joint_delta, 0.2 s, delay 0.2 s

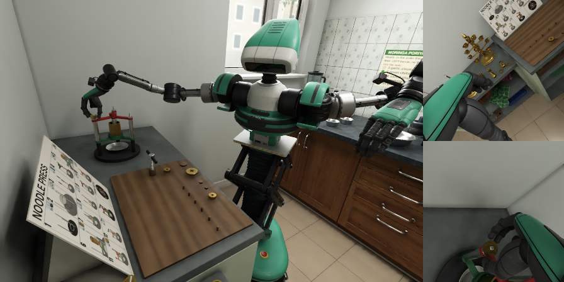R joints 69 71 -35 71 41 -90 52, 518 -653 232, 1 0 -100, 41 -91 0, 35, tips 15 22 124, 23 71 125, 6 72 125, -10 40 66, -21 38 59. L joints 79 123 -48 121 128 -72 -25, 322 411 321, 1 0 -100, -87 50 -1, 96, tips 15 12 123, 21 -106 124, 4 -106 125, -13 -107 122, -28 -104 102. Torso joints 230. Base. Camera 1003 339 539, -77 -51 -39, -57 82 5

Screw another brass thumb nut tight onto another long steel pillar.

R565477505482472453458507t500497500i500504500m500504500r500500500l500501501 B500500500
